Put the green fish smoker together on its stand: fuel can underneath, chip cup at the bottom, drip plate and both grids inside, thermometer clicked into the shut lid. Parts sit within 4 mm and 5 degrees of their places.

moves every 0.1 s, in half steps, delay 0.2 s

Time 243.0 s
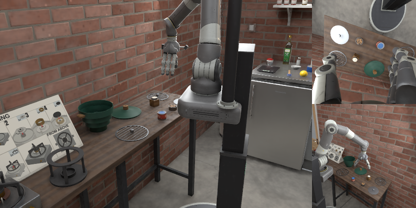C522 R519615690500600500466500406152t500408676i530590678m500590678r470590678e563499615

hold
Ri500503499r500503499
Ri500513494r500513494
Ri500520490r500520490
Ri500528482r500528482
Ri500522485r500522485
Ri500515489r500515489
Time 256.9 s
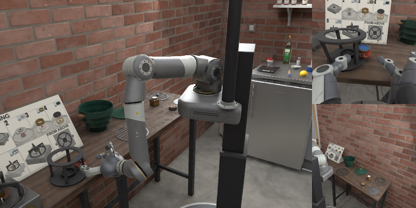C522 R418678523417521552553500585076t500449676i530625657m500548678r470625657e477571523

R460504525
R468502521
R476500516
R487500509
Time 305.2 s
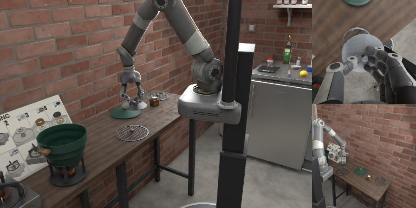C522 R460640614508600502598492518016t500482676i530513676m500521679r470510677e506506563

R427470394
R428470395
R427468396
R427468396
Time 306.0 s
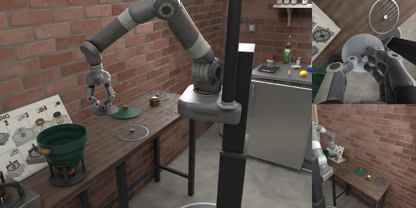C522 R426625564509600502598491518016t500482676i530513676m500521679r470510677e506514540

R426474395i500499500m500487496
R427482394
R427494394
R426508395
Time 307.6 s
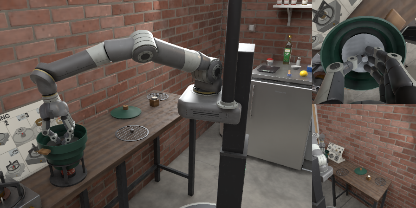C522 R393643516509600502598491518016t500482676i530512676m500521679r470510677e483550526

R499540501
R500550500
R500546500
R501536501
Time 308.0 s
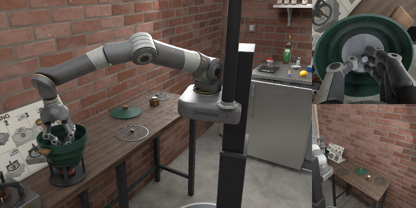C522 R393649517509600502598491518016t500482676i530512676m500521679r470510677e482552525

R501522501
hold
R500502500
hold
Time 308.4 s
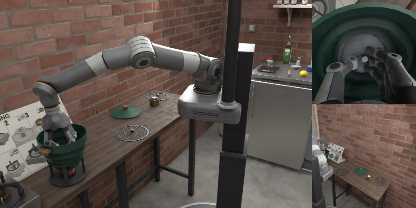C522 R393656517509600502598491518016t500481676i530512676m500521679r470510677e481556524

hold
Rt500505499m500490497
Rt500502500m500497499
Rt500499500i500501500m500501500r500501500
Rt500498500i500503500m500502500r500503500
Rt500496500i500504500m500503500r500504500
Rt500495499i500505500m500504499r500505500
Rt500490499i500511501m500507499r500512501
Rt500489499i500510501m500504499r500512501
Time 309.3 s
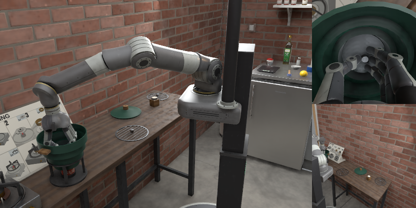C522 R393656517509600502598491518021t500479676i530515676m500524679r470513677e481556524

Rt500494500i500508501m500501500r500510501
Rt500496501i500504501
hold
Rm500499500
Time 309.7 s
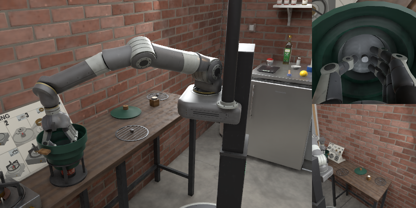C522 R393656517508600502598491518034t500470676i530525678m500527678r470526678e481556524

Ri500501500
Rt500499500
Rt500500501
Rt500504500i500496500m500495500r500497500
Rt500512500i500488500m500487500r500489500
Rt500513500
Rt500502499i500501500m500499499r500501500
Rt500501498i500503499m500501498r500503499
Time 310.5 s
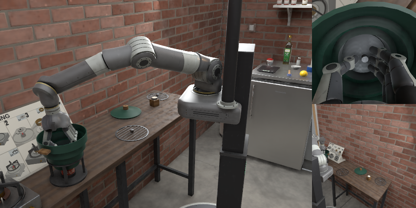C522 R393656517508600502598491518023t500476676i530520678m500521679r470521678e481556524

Rt500503497i500503499m500498497r500503499
Rt500506497i500499499r500499499
Rt500507498i500496499m500495499r500496499
Rm500495499
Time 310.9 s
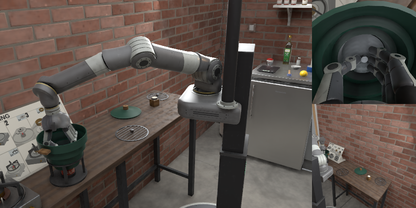C522 R393656517509600502598491518019t500479674i530520677m500521677r470521677e481556524

hold
Ri500498500m500493499r500498500
Rm500492498
hold
Rt500506498i500499500r500499500
R501500499i500499500
R503500497
Ri500499500m500492498r500499500
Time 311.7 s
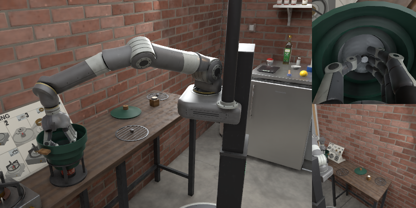C522 R393656517509600502598491518017t500481674i530516677m500521678r470516676e480556524

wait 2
Rt500503499m500496499
Rt500499500m500500499
Rt500498500i500502500m500502500r500502500
Rt500497500i500504500m500503500r500504500
Rt500496500i500505500m500504500r500505500
Rt500494501i500508501m500505500r500507501
Rt500494501i500507501m500503500r500507501
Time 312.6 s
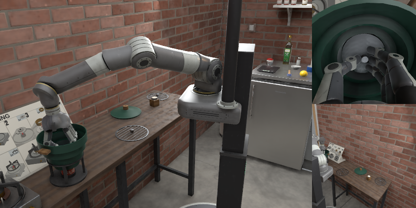C522 R393656516509600502598491518021t500479674i530516677m500523678r470517676e481556524

Ri500506501m500501500
Rt500496501i500504501r500504501
hold
Rt500497501
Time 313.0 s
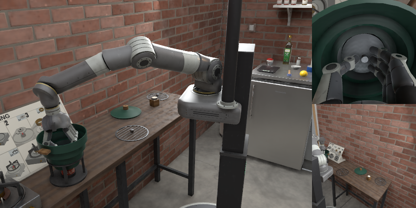C522 R393656516509600502598491518030t500474675i530524678m500527678r470524677e481556524

Rt500497501i500501500
R500500500t500497501
Rt500497501
hold
R500490500t500488500i500508500m500508500r500509500
R500470500t500487500
R503436503t500492500
R506402510500498500500t500498500r500503500
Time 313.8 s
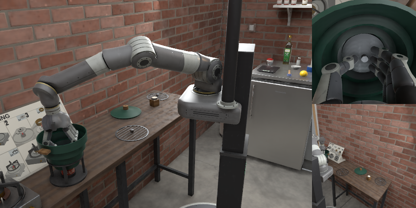C522 R393655516508600502598491518035t500469676i530527678m500528678r470527678e481555524

R512386532500496500500t500502500
R522392558500494497500
R535414584500490497500
R543442606501488499500
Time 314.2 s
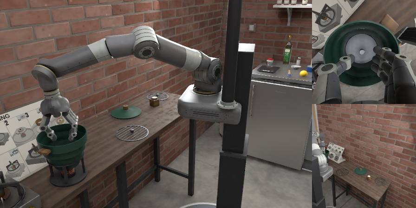C522 R395633521508600502598492521049t500462676i530534678m500535678r470534678e487540528

R550470616501488499500
R551492621500486497500
R551510623500486497500
R551520623501488499500
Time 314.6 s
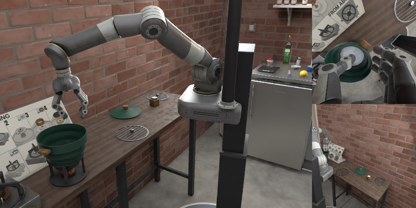C522 R404622541508600502596492528049t500463676i530534678m500535678r470534678e493527534

R551524621501488499500
R550524619501486499500
R550526619500486500500
R551528621500488500500
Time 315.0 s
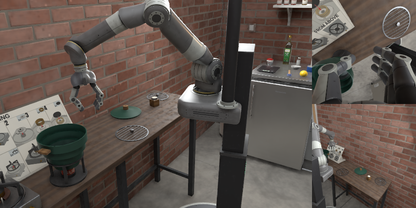C522 R415626568508600503592491538049t500463676i530534678m500535678r470534678e497518544

R551526621503488500500
R551526618503486500500
R550526616500486500500
R550526619500488500500
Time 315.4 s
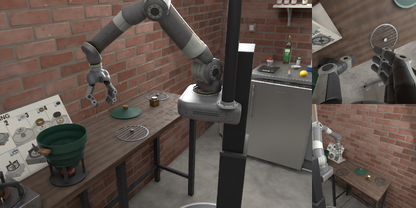C522 R427633598507600504587492549049t500463676i530534678m500535678r470534678e497513557

R550526619501488499500
R551526618501486499500
R550526619501486501500
R550528619501488501500
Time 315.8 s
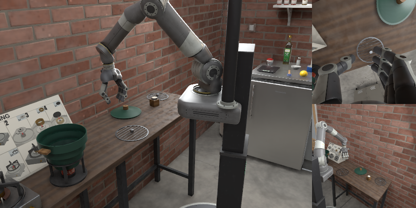C522 R437638621507600504582492556049t500463676i530534678m500535678r470534678e495513567

R551528618501488501500
R550526619501488501500
R550524616500488500500
R550526619500486500500
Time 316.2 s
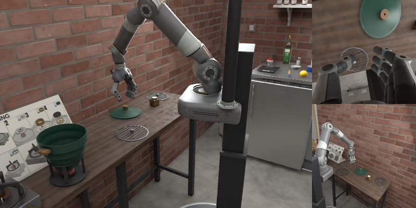C522 R449645651506600505575492566049t500463676i530534678m500535678r470534678e491516587

R550528619501486501500
R551526618501488501500
R550526616501488501500
R550526619501486501500
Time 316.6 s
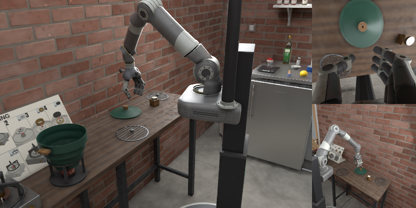C522 R460651678506600505568492573049t500463676i530534678m500535678r470534678e489522606

R550526619501486501500
R548526618501488501500
R548526618501488501500
R548526618501486501500
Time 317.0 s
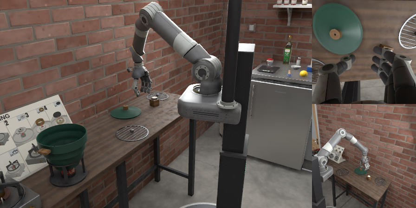C522 R470657701505600505561492579049t500463676i530534678m500535678r470534678e491529621

R550528619501486501500
R548530618501488501500
R548530615503488500500
R544530610504488502500
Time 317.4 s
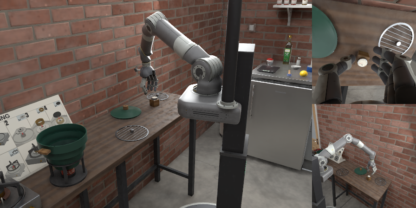C522 R481663728505600505552493585049t500463676i530534678m500535678r470534678e497543641

R539530602503488503500
R533532586501490501500
R524532567503494500500
R512530538503496500500
